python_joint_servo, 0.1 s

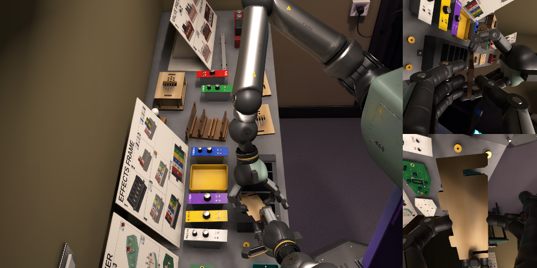R joints -42 136 33 127 -24 17 0, 460 -123 221, 8 49 -87, -98 18 1, 45, tips 0 -33 130, 23 77 145, 0 30 130, -23 79 145. L joints 87 43 -93 110 -31 26 -112, 470 -60 264, -15 -86 -49, -10 -48 87, 14, tips 0 17 145, 23 -15 146, 0 -15 146, -23 -15 146. Torso joints 766. Base. Camera 819 468 1304, -23 -63 -74, -91 41 -6
right.servo_j([-0.741, 2.371, 0.573, 2.225, -0.425, 0.292, -0.006])
right.gripper.move(0.045)
right.move_thumb(0.000, -0.033, 0.130)
right.move_index(0.023, 0.077, 0.145)
right.move_middle(0.000, 0.030, 0.130)
right.move_ring(-0.023, 0.079, 0.145)
left.servo_j([1.517, 0.747, -1.621, 1.927, -0.546, 0.449, -1.955])
left.gripper.move(0.014)
left.move_thumb(0.000, 0.017, 0.145)
left.move_index(0.023, -0.015, 0.146)
left.move_middle(0.000, -0.015, 0.146)
left.move_ring(-0.023, -0.015, 0.146)
torso.move(0.766)
base.move(0.000, 0.000, 0.000)

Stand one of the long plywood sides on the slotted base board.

right.servo_j([-0.744, 2.371, 0.572, 2.224, -0.423, 0.289, -0.007])
right.gripper.move(0.030)
right.move_thumb(0.000, -0.026, 0.127)
right.move_middle(0.000, 0.019, 0.127)
right.move_ring(-0.023, 0.080, 0.145)
left.servo_j([1.514, 0.726, -1.638, 1.923, -0.528, 0.429, -1.953])
left.gripper.move(0.006)
left.move_thumb(0.000, 0.012, 0.145)
left.move_index(0.023, -0.011, 0.146)
left.move_middle(0.000, -0.011, 0.146)
left.move_ring(-0.023, -0.011, 0.146)
torso.move(0.768)
base.move(0.000, 0.000, 0.001)
